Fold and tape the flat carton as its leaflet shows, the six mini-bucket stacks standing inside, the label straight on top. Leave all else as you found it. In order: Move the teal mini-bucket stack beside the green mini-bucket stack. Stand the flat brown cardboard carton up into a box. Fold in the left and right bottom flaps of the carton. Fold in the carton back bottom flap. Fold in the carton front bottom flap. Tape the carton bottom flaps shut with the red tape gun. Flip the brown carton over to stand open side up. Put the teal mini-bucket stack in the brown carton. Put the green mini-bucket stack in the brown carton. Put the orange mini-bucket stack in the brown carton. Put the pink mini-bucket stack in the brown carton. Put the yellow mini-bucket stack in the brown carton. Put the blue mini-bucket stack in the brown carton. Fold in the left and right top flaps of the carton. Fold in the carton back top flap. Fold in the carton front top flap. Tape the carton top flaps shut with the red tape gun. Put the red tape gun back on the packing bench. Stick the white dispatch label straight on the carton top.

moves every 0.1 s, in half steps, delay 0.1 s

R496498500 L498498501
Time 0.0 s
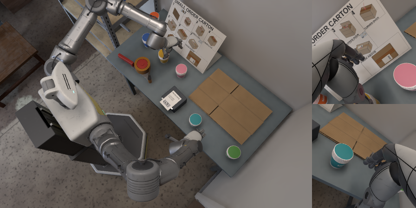C571 R526804298500600500578500563104t509490633i525612635m507613635r489613631e475682246 L505796428500600500422500437104t509510633i525388635m506387635r489387631e413715452

L496498501 B498495496
B492483485
B485471473
B482465468
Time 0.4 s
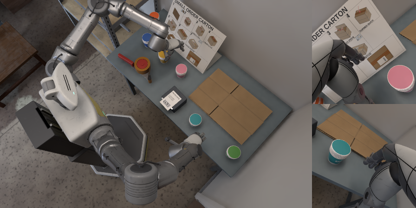C571 R526803290500600499580501560104t509490633i525612635m507613635r489613631e475681242 L509797422500600499420499440104t509510633i525388635m506387635r489387631e416715448

B484468471
B489479481
hold
L493504522
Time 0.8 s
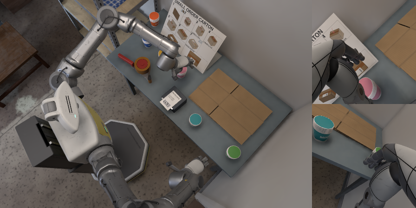C571 R526804263499600501584500555104t509490633i525612635m507613635r489613631e471681220 L519795395499600501416500446104t509510633i525388635m506387635r489387631e429715430

hold
hold
hold
hold
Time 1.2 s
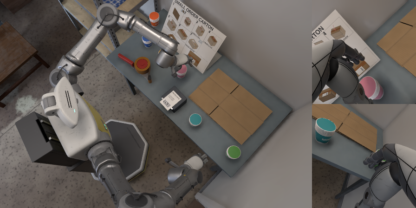C571 R526804266500600500584500555104t509490633i525612635m507613635r489613631e470681220 L518796398500600500416500445104t509510633i525388635m506387635r489387631e428715430

hold
hold
hold
hold
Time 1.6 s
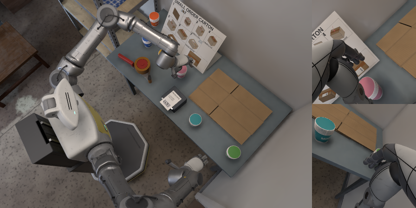C571 R526804266500600500584500555104t509490633i525612635m507613635r489613631e470681220 L518796398500600500416500445104t509510633i525388635m506387635r489387631e429715430

hold
L497500493495498498500
L498504484486492497500
L499510475477488496500e504510500
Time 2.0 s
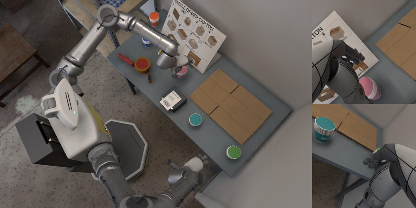C571 R526804265500600500584500555104t509490633i525612635m507613635r489613631e470681220 L518796396501600497417499444104t509510633i525388635m506387635r489387631e429715430

L501510463467482493500e504510500
L501510452457476493500e500514506
L504510443446470493500e501520508
L507506440438464494500e503524507
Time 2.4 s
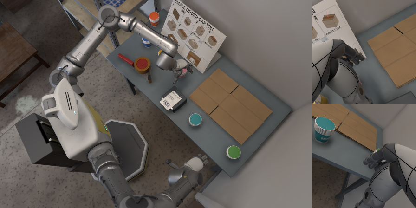C571 R526804266500600500584500555104t509490633i525612635m507613635r489613631e470681220 L520799387507596471426486434104t509510633i525388635m506387635r489387631e429717431

L509500434429456495500e502528510
L513492433421448496500e501532513
L516482431412440500500e501534513
L522470436402434506500e501538513
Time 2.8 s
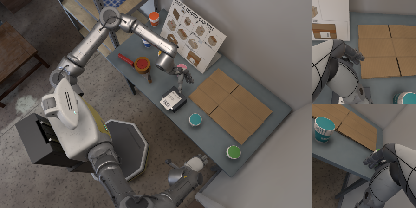C571 R526804266500600500584500555104t509490633i525612635m507613635r489613631e471681220 L524798371528568432450450429104t509510633i525388635m506387635r489387631e429721433

L530458444393430511500e501540513
L538446453384424517500e501544513
L544434464374420523500e501550513
L550424479361416528500e504554509
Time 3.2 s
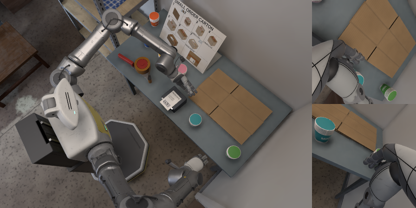C571 R526804266500600500584500555104t509490633i525612635m507613635r489613631e471682219 L533786359566512426487405473104t509510633i525388635m506387635r489387631e429728435

L556418500350414532500
L559422525347416536500
L557440547345418538500
L550466564350418539500
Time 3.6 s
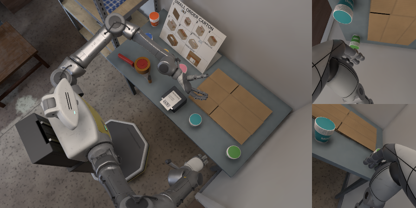C571 R526804265500600500584500555104t509490633i525612635m507613635r489613631e471682219 L548768363598483490495430572104t509510633i525388635m506387635r489387631e430737436

L540496575356418538500
L526520580366420537500
L512538581374420536500
L498550572385420536500e509542490
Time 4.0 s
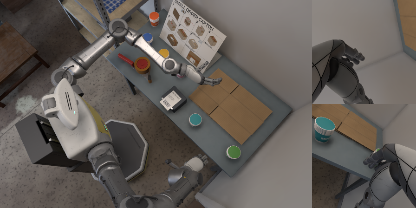C571 R526804266500600500584500555104t509490633i525612635m507613635r489613631e471682219 L555771381584533544450515585104t509510633i525388635m506387635r489387631e432747435

L486554559398422535500e510526487
Re506502504 L477550547410424533500e513524484
L468548534422428532500e511520485
L459542522436436533500
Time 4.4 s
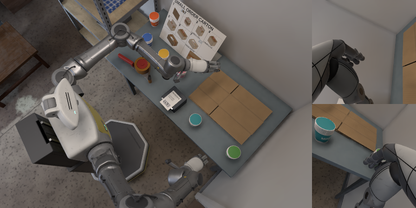C571 R526804266500600500584500555104t509490633i525612635m507613635r489613631e470681220 L551785393544582536410539520104t509510633i525388635m506387635r489387631e434754433

L457534510448442531500
L456528502458450529500
L458522497465458526500
L461514494473468523500
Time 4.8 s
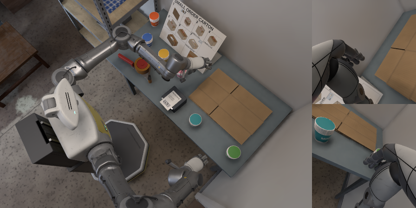C571 R526804266500600500584500555104t509490633i525612635m507613635r489613631e470682219 L541793394514598513406517471104t509510633i525388635m506387635r489387631e436757431

L467508493479476519500
L476506494488484513500
L486502497495490508500
L493498498
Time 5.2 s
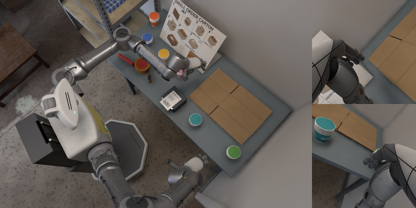C571 R526804266500600500584500555104t509490633i525612635m507613635r489613631e470682220 L535796392501600501411501455104t509510633i525388635m506387635r489387631e437758430

hold
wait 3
L496498500
L494496500e502496499
Le502496499
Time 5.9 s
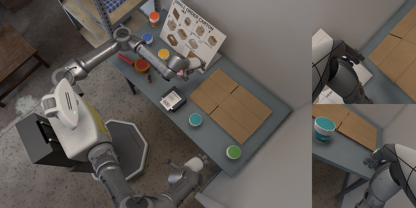C571 R526804266500600500584500555104t509490633i525612635m507613635r489613631e470682220 L535796392500600500411500454104t509510633i525388635m506387635r489387631e437758429

hold
hold
hold
R496498506503502501500
R490498519513508506500
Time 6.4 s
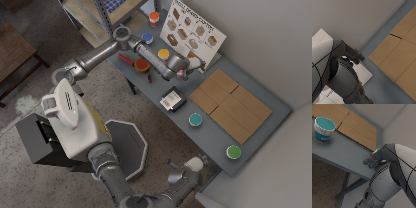C571 R526804266500600500584500555104t509490633i525612635m507613635r489613631e470681220 L534795392500600501411500454104t509510633i525388635m506387635r489387631e437757429

R484498536526516511500
R478496554540524519500
R476488571552534525500e513540456
R474478587564542533500e515556439
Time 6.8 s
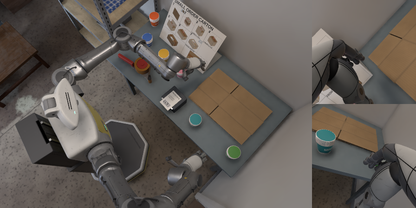C571 R523803273492598518589499545104t509490633i525612635m507613635r489613631e472684218 L534795392500600501411500454104t509510633i525388635m506387635r489387631e437758429

R475462597577546543500e519564437 L497498499
R482444603589552553500e521574438
R493426604597556563500e524592435
R504410593604558576500e525604437
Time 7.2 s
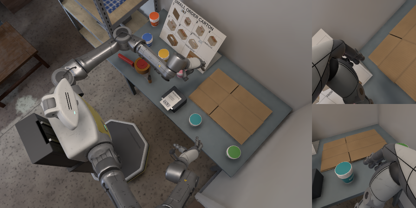C571 R518794296480569570598514515104t509490633i525612635m507613635r489613631e475696205 L534795392500600501411500454104t509510633i525388635m506387635r489387631e437757429

R518396575612558585500e526616439
R533392554618556594500e529628446
R548400531621554603500e530640456
R560418505624548611500e528650468
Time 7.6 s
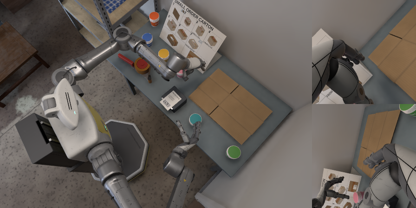C571 R523770314501488599575565507104t509490633i525612635m506613635r489613631e480717194 L534795392500600501411500454104t509510633i525388635m506387635r489387631e437757429

R567444489627544618500e530658484
R569478480627540625500e531658497
R567510479629538628500e531658514
R561540485624536628500e534640532
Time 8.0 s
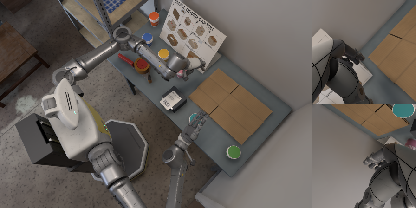C571 R541756311566444550516576563104t509490633i525612635m506613635r489613631e486747190 L535795392500600501411500454104t509510633i525388635m506387635r489387631e437758429

R551564498616534623500e534620545
R537578512605536616500e537602557
R518584525594536610500e537584563
R501582536583536603500e537564563
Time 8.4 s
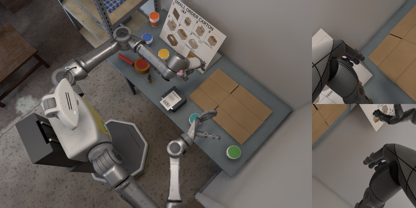C571 R554771308600507500500503600104t509490633i525612635m506613635r489613631e492773198 L535795392500600501411500454104t509510633i525388635m506387635r489387631e437757429

R487578544571536595500e537550563
R476568548559534587500e535538562
R466558550547532578500e533532562
R461548549537532569500e531524559
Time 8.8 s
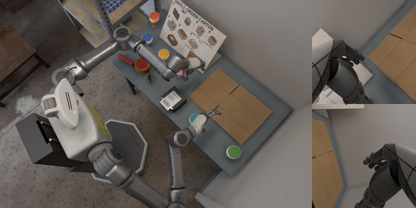C571 R552792317569572499539464585104t509490633i525612635m506613635r489613631e500785211 L535795392500600501411500454104t509510633i525388635m506387635r489387631e437758429

R460538546527528560500e527518554
R459530539521524550500e522514547
R463520531515520539500e518512540
R469514525510514531500e514506531
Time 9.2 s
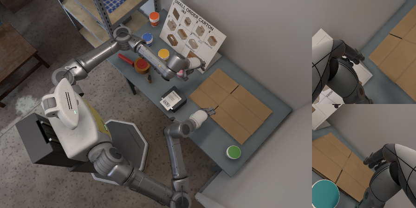C571 R542802326530595507571473565104t509490633i525612635m506613635r489613631e505789222 L535795392500600501411500454104t509510633i525388635m506387635r489387631e437757429

R479508517506510521500e510502522
R487504511502506512500
R493500505
hold
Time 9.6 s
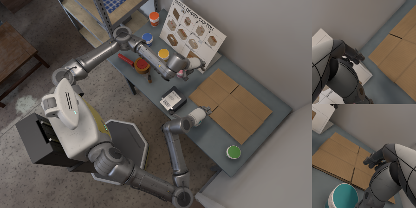C571 R537805331514598510580483558104t509490633i525612635m506613635r489613631e507790227 L534795392500600501411500454104t509510633i525388635m506387635r489387631e437758429

hold
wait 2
R496496500
hold
hold
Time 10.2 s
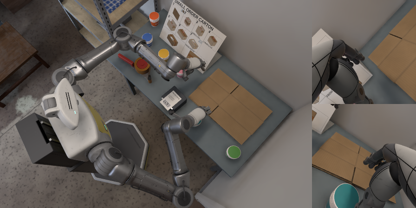C571 R537805331514599510580483558104t509490633i525612635m506613635r489613631e507790227 L535795392500600501411500454104t509510633i525388635m506387635r489387631e437757429

hold
R496516500t500503501i500497501m500496500r500497500
R492538497t501505501i500495501m500495500r500495500
R490556497m500495500r500495500
R490562497i500497500m500497500
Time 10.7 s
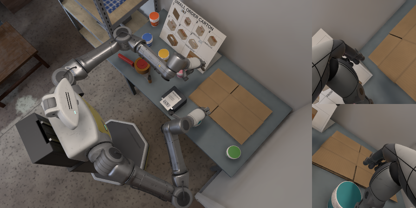C571 R536809330514599510580483558101t509492634i525610636m506610635r489611631e506792226 L535795392500600500411500454104t509510633i525388635m506387635r489387631e437758429

R493558498t500503500i500501500
R496548500t500499500r500499500
R498536501t500501500i500499500m500499500
R498524501t500505501i500496500m500498500
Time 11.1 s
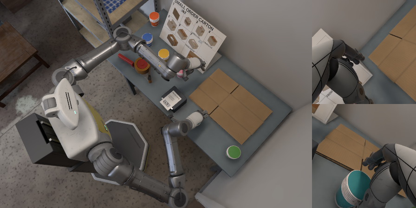C571 R535821330514599510580483558095t510496634i525608636m506607635r489608631e501799224 L535795392500600500411500454104t509510633i525388635m506387635r489387631e437757429

R497512499t500511501i500494500m500497500
Rt500498499i500502499m500501500
Rt499495499i500503499
Rt499495499i500501500m500498500r500498500
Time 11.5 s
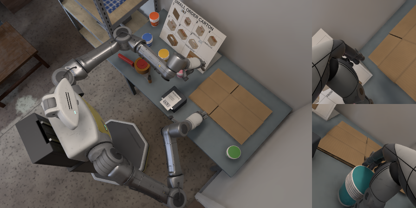C571 R535825330514599510580483558086t511502635i525603636m506605635r489607631e499801224 L535795392500600501411500454104t509510633i525388635m506387635r489387631e437758429

Rt501503500i500495500m500493500r500495500
Rt501508500i500491500m500490500r500491500
Rt502510500i500489500m500489500r500490500
Rt502510500i500490500m500489500r500489500
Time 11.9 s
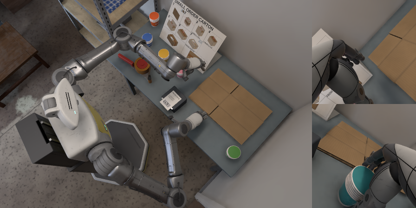C571 R535825330514599510580483558084t510501634i525601636m506600635r489602631e499801224 L535795392500600501411500454104t509510633i525388635m506387635r489387631e437758429

Rt502510500i500490500m500495500r500490500
Rt501503500i500496500m500495500r500495500
Rt499500500i500501500m500499500r500495500
Rt500504500i500498500m500498500
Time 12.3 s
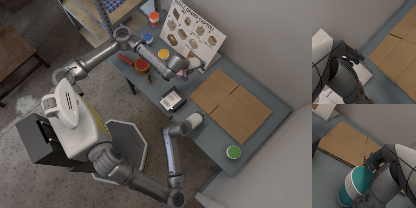C571 R535825330514599510580483558068t512508634i525592636m506592635r489590631e499801224 L535795392500600501411500454104t509510633i525388635m506387635r489387631e437758429

Rt500510500i500496500m500498500
R496496501t500512500i500494500m500497500
R496480501t500512499i499493499m500495499
R499460498t500511499r500498500
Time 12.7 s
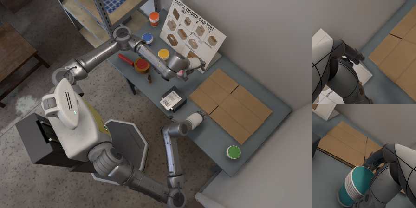C571 R535825330514599510580483558067t512509634i525592636m506592636r489587631e499801224 L535795392500600501411500454104t509510633i525388635m506387635r489387631e437758429

R505444490t500511499m500494499e520460490
R512440476t500511500i500494500
R529456448502498499500t500512500
R543480423501496497500t500512500m500496500
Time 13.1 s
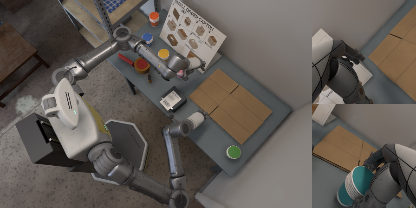C571 R537815327514598510580483558066t512509634i525591635m506591635r489586631e502794222 L535795392500600500411500454104t509510633i525388635m506387635r489387631e437757429

R553492409501496497500t500512500
R555496408501498497500t500511499
R555498408503498497500t500511499m500495499
R555500408t500511499
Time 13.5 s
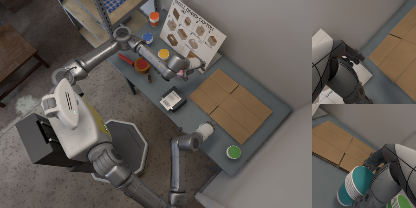C571 R548812309515598511578481560066t512509634i525591635m506591635r489586631e495783204 L535795392500600501411500454104t509510633i525388635m506387635r489387631e437757429

R550508414501498497500t500511500
R543520428501498497500t500511500
R524542456t500511500
R508560482499500498500t500512500
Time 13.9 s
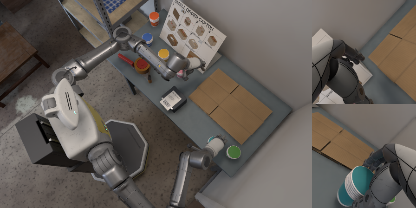C571 R560815292516598513576479561066t512509634i525591635m507591635r489586631e487773193 L534795392500600500411500454104t509510633i525388635m506387635r489387631e437757429

R499550498t500512500
R496526501t500512500
R496506501t500512499
Rt500512499
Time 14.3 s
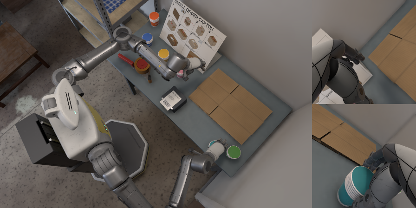C571 R561825289516598513576479561066t512509634i525591635m507591635r489586631e484779193 L535795392500600500411500454104t509510633i525388635m506387635r489387631e437757429

Rt500511499
Rt500511500
Rt500508500i499495500m500496500 Lt500498500i500502500m500502500r500502500
Rt500503500i500498500m500499500 Lt501495501i500505501m500505500r500505500
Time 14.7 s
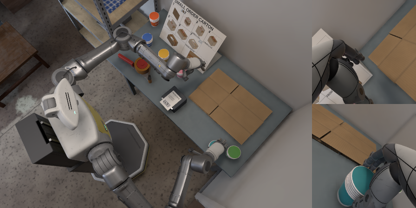C571 R561825289517598513576479561066t512509634i525591635m507591635r489586631e484780193 L535795392500600501411500454104t509510633i525388635m506387635r489387631e437757429

Rt500500499i500501500m500501500 Lt501492500i500508500m500509500r500508500
Rt500499500r500501500 Lt502491500i500509500m500510500r500510500
Ri500501500m500501500r500502500 Lt502490500i500510500m500511500r500511500
Rt500499500i500501500m500501500 Lt502490500i500510500m500511500r500511500
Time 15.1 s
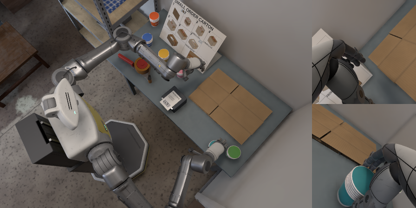C571 R561825289517598513576479561069t512507633i525592635m507592635r489586631e484780193 L535795392500600501411500454090t510502634i525397635m506396635r489395631e437757429

Rt500498500i500503500m500503500r500504500 Lt502489500i500511500m500511500r500511500
Rt499494500i500508500m500507500r500509500 Lt500495500i500502500m500501500r500505500
Rt499492500i500510500m500509500r500515500 Lt501485500i500507500m500504500r500505500
Rm500508500r500514500 Lt500499500i500502500r500502500
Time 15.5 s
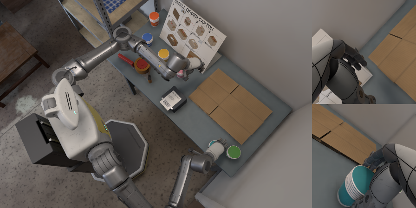C571 R561825289517598513576479561075t511505634i525596635m507596635r489590631e484780193 L535795392500600501411500454066t512490634i525408635m506408635r489408631e437757429

Lt500497500i500502500m500502500r500503500
Lt500488498i500508499m500506499
R498494501 Lt500501500i500501500m500502500
R496476501 L496506501
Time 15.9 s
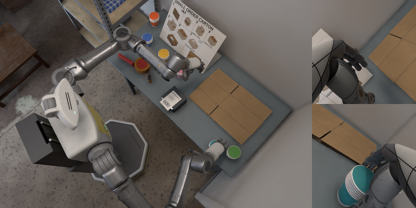C571 R561825289517598513576479561089t510498634i525603635m507603635r489604631e484780193 L535795392500600501411500454057t513484634i525411635m506410635r489410631e437757429

R498452501t500503500i500498500m500498500r500498500 L496516500
R508432505498498501500t501506500i500494500m500495500r500495500 L496528500
R524426512494494500500t501509500i500491500m500491500r500492500 L496536500
R554444524485488499500t502510500i500489500m500489500r500490500 L498540501497502499500
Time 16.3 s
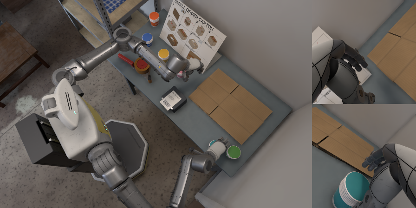C571 R562816290517598513576479562084t510501634i525601635m507602635r489602631e486773193 L534799392500600501411500454059t513486634i525412636m506411635r489411631e436760429

R580464536478482498500t501506500i500494500m500494500r500490500 L497542499
R595476541475478497500t501505500i500495500m500495500r500495500 L498542501e500522496
R597484540475476497500m500499500r500496500 L496540500e500520496
R597492529477476496500t500511500i499493500m500496500 L496538500e499520496
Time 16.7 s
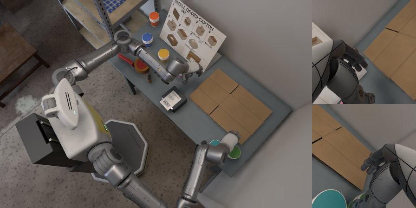C571 R578808296516599500568488573066t512510634i525591635m507592635r489591631e501767205 L534808392500600500411500455059t513487634i525412636m506411635r489411631e435765429

R599502518477478496500t500502500i500499500m500498500 L496538500
R601510506477480496500t500507500i500496500m500497500 L496540500
R603518501477480496500t499497500i500502500m500499500 L496540501
R598524499478482493500 L496540501
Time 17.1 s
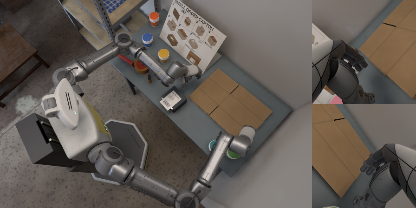C571 R600808299518597487554501584057t513516634i525587635m507589635r489589631e514767225 L534817392500600500411500455059t513487634i525412636m506411635r489411631e435770429

R588534500478482493500 L497540499
R562556500485488495500 L497540499
R534576500 L496538501
R515576499 L496530500
